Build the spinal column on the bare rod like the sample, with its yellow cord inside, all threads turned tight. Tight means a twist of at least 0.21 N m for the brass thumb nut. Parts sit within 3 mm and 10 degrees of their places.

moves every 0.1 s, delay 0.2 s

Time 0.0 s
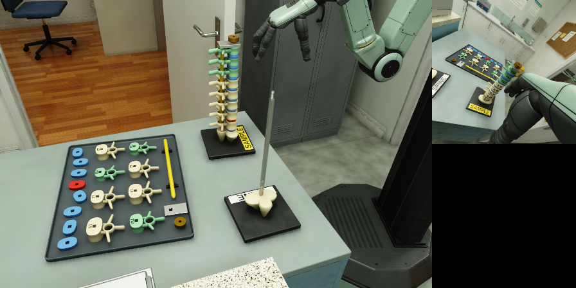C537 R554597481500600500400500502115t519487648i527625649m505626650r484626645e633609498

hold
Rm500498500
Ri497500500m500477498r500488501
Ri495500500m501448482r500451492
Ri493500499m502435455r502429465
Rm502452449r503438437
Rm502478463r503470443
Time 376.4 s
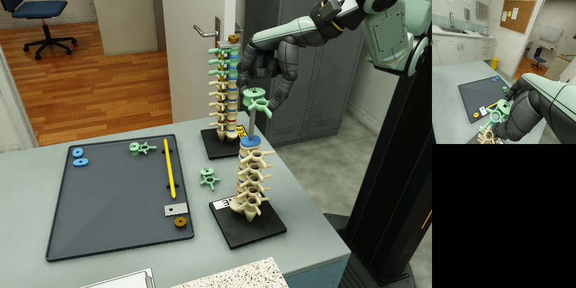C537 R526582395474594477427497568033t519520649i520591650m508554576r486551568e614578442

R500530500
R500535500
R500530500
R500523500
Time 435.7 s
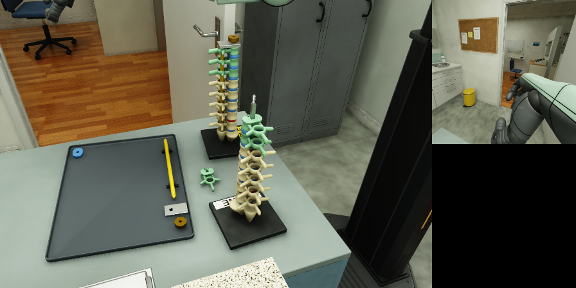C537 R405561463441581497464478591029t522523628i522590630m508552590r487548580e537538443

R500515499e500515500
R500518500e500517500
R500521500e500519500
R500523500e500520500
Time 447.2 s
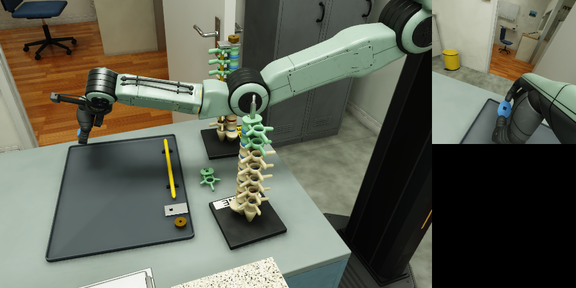C537 R410645453467594493477499597022t522527629i522585630m508553581r487549572e525602437

R500483500e500482499
R500483500e500483499
R500483500e501483499
R500482500e501482499
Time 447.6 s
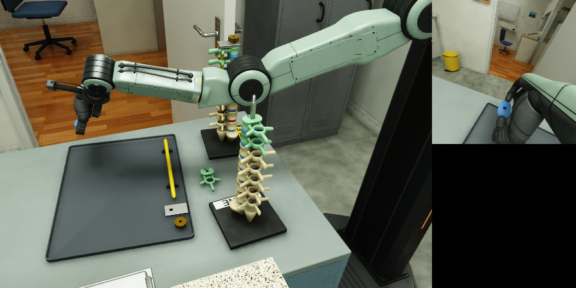C537 R410636453467594493477499597022t522527629i522585630m508553581r487550572e525592437

R500482500e501482499
R500482500e500482499
R500482500e500482499
R500481500e501482499
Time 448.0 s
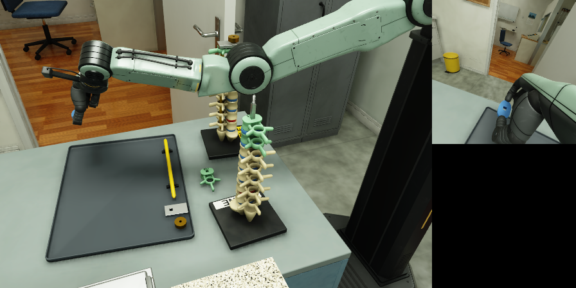C537 R410629453467594493477499597022t522527629i522585630m508553581r487549572e525586437

R501483500e501483499
R501481500e501481499
R500480500e500479499
R500479500e500479499
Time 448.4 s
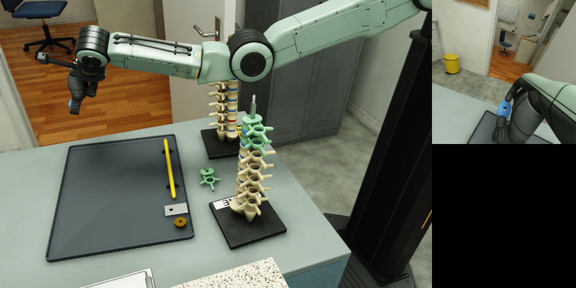C537 R410621453467594493477499597022t522527629i522585630m508553581r487550572e525578437

R500480500e500480499
R500480500e500481499
R500481500e500482499
R500483500e500482499
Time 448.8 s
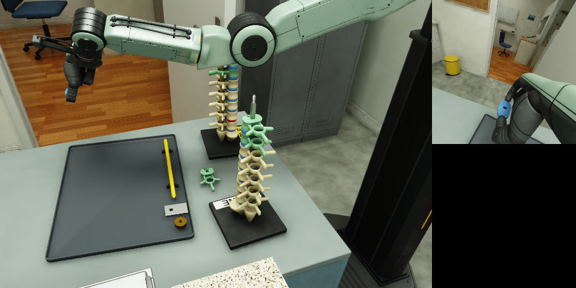C537 R410611453467594493477499597022t522527629i522585630m508553581r487550572e525569437

R500483500e500482500
R500482500e500482500
R500482500e500482499
R500482500e500482499
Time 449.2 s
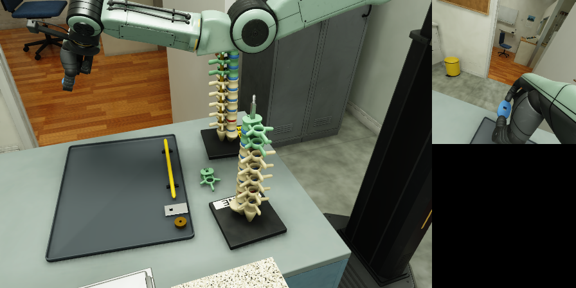C537 R410603453467594493477499597022t522527629i522585630m508553581r487549572e525561437

R500482500e501483499
R500483500e501483499
R500482500e500482499
R500482500e500482499
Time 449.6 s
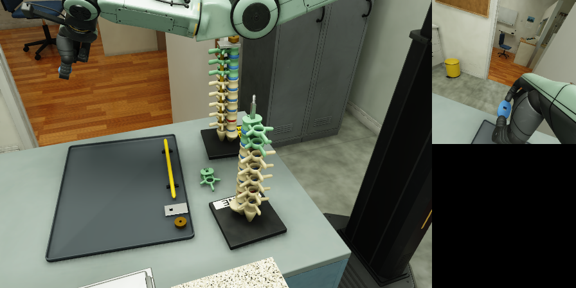C537 R410594453467594493477499597022t522527629i522585630m508553581r487550572e525551437

R500482500e501483499
R501483500e501483499
R501482500e501481499
R500479500e500479499
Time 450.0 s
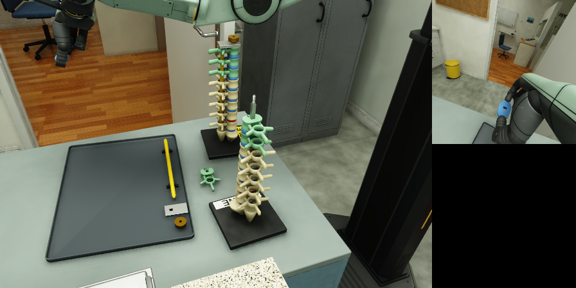C537 R410587453467594493477499597022t522527629i522585630m508553581r487550572e525545437

R500480500e500480499
R500481500e500481499
R500482500e500481499
R500484500e500481499
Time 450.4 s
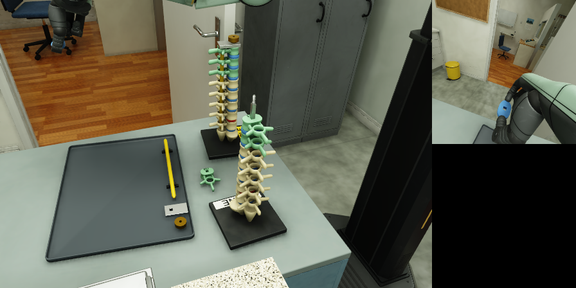C537 R410579453467594493477499597022t522527629i522585630m508553581r487549572e525536437

R500487500e501482500
R500490500e501488500
R500494500e500493499
hold
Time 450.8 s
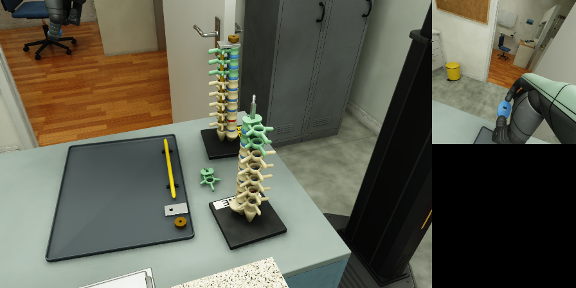C537 R410572453467594493477499597022t522527629i522585630m508553581r487550572e525528437

hold
R500499500
hold
hold
R507500497500497501500
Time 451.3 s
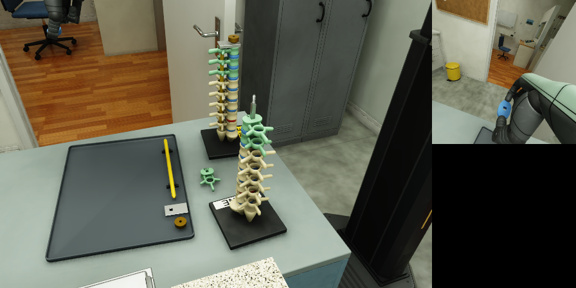C537 R410571453467594493477499597022t522527629i522585630m508553581r487550572e525526437

R514500494500493500500
R519502492500490500500
R521501491500488500500
R523502491500488500500t499502499r500500501
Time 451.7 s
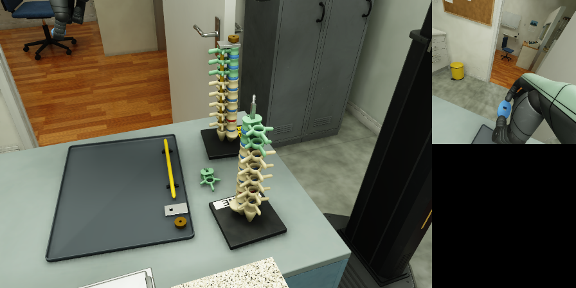C537 R414571451467594491470499595022t523527629i522585630m508553581r487550572e529534438

R526502489500486500500t499503499r500501500
R530503487500484500500i501496500m500500499r500501499
R534502485500483500500m500501498r500501498
R536502484500482499500i501496499
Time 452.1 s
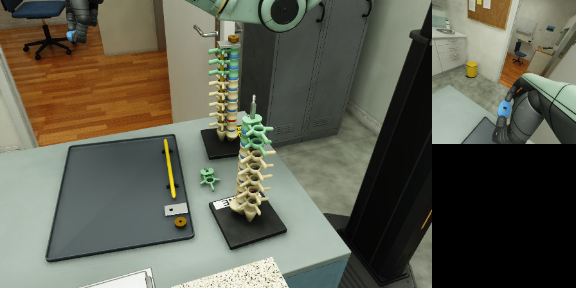C537 R425572446469594485451498587022t522527629i522585630m508553581r487550572e539550439

R538503484500481499500m500501498r500500498
R539504483499481499500
R540504482499481499500
R540503482500481499500
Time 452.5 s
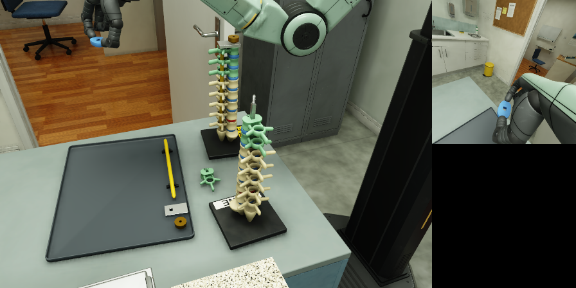C537 R444573438475594477427498568023t522527629i523584631m508554579r487551570e556567441

R542504481500481499500
R543504481499481499500
R545504480499481499500
R545504480499481499500
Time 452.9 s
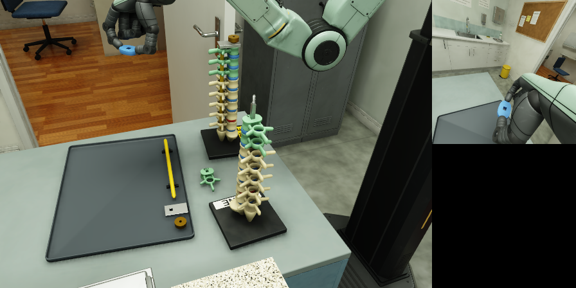C537 R460575431482594472412497548023t522527629i523584631m508554578r487550569e566574442

R546504479499480499500
R547503479499480499500
R548504479500481499500
R548504479500481499500
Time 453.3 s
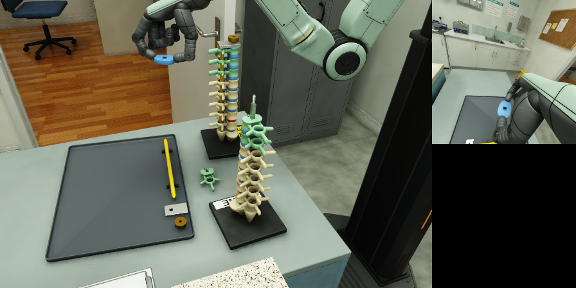C537 R481576421491594467402497520023t522527629i523584631m508554578r487550569e580581444

R547504478499481499500
R547503478499481498500
R545503479499481498500
R541502481499482499500
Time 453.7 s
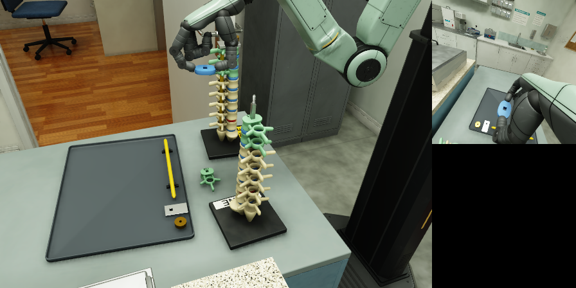C537 R503578412500594466400497492023t522527629i523584631m508554578r487550569e593585445

R533502485500485499500
R524502489500489499500
R513501493499493499500
Rt501502499i500497499
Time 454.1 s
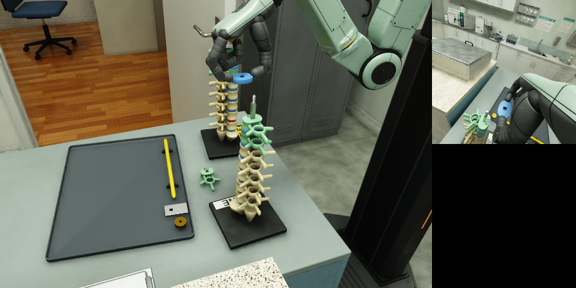C537 R521578404509594468406497467023t522527629i523584631m508554578r487550569e603587445

R500500500i500498499m500499501r500500501
Rm500499502r500500502
Rt500501499m500499503r500499503
R502501495
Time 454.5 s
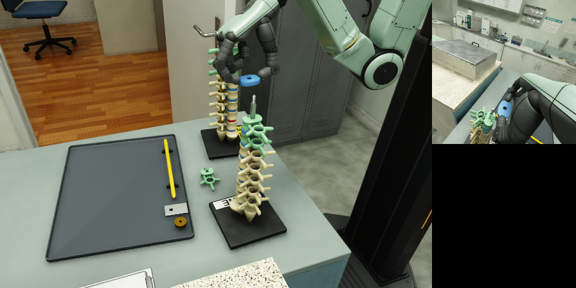C537 R522578403510594468407498464022t522528629i523585630m508553579r487550570e603587445

R504503489500501500500
R506504486
R506503486
R503504491
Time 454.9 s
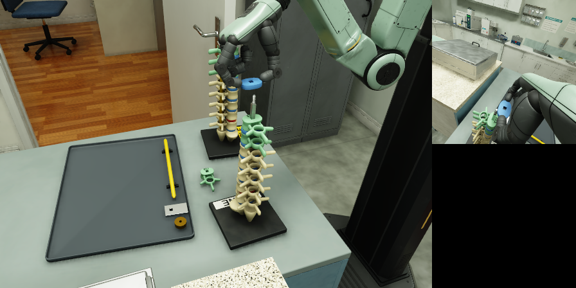C537 R524580399510594468406498465022t522528628i523585630m508553581r487550572e605588445

R501507497
R500509500
R500511500
R500513500500501500500
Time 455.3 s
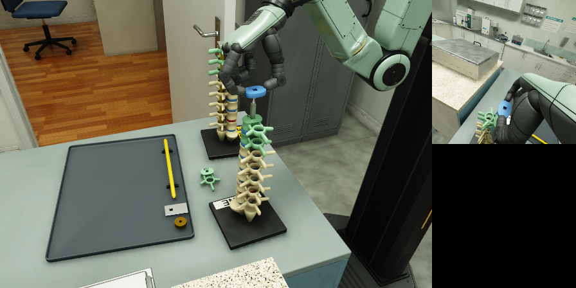C537 R525583397510594467406498465022t522528628i523585630m508553581r487550572e608588445

R500516500
R500518500
R500519500
R501516500
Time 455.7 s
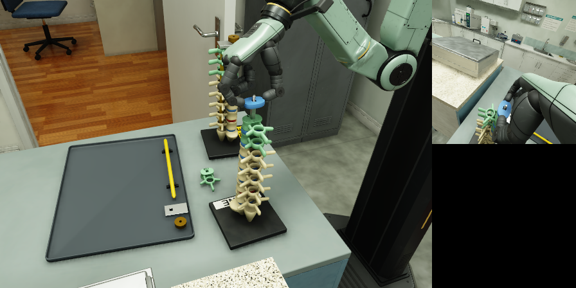C537 R525590397510594467406498466022t522528628i523585630m508553581r487550572e613588446

R500512500
R500507500
hold
hold
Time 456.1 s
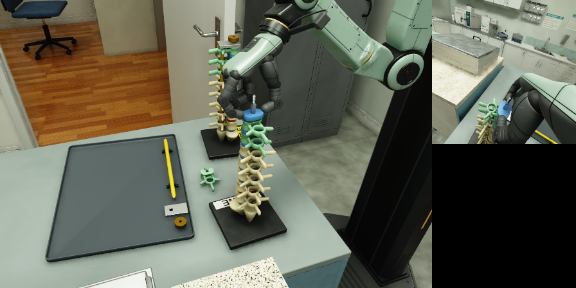C537 R525595397510594467406498466022t522528628i523585630m508553581r487550572e617589447

Rt500501500m500500501r500500501
Ri500499500
Rt500500499i500501500m500500499r500500499
Rt500499500m500500499r500500499
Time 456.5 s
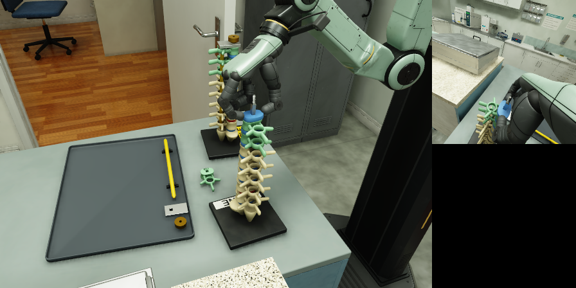C537 R525595397510594467406498466022t522527629i523585630m508553582r487550573e617589447

hold
Rt500498500i500501500
Rt500498500i500502500
Rt500496500i500503500
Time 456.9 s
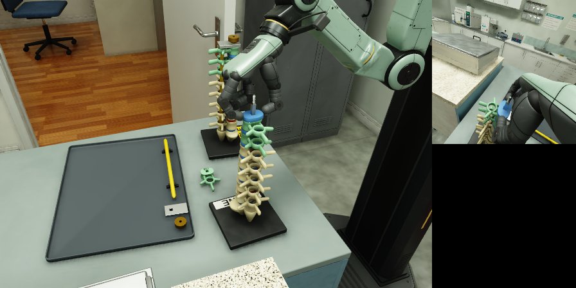C537 R525595397510594467406498466024t522526628i522587631m508553581r487550572e617589447

Rt500497500m500500503r500499503
Rm500500506r500499505
Rm500500506r500499506
R499493503m500500505
